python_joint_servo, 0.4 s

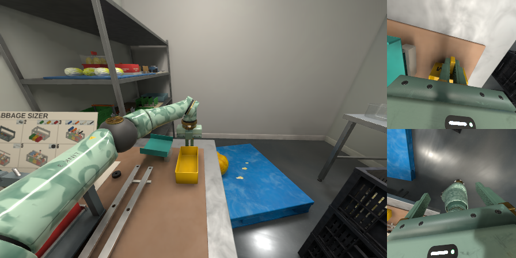R joints 160 62 -111 107 -112 138 -157, 453 -331 231, 0 0 -100, -50 -87 0, 110. L joints 115 24 -97 43 -119 111 6, 710 281 41, 0 1 -100, 40 -92 0, 9. Torso joints 154. Base. Head 25 25. Camera 240 39 396, 82 38 -42, 42 -91 0
right.servo_j([2.798, 1.086, -1.932, 1.865, -1.958, 2.408, -2.745])
right.gripper.move(0.110)
left.servo_j([2.003, 0.424, -1.695, 0.752, -2.081, 1.941, 0.101])
left.gripper.move(0.009)
torso.move(0.154)
base.move(0.000, 0.000, 0.000)
head.move(0.439, 0.438)

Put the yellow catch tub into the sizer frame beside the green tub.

left.servo_j([2.057, 0.421, -1.714, 0.745, -2.079, 1.997, 0.067])
left.gripper.move(0.000)
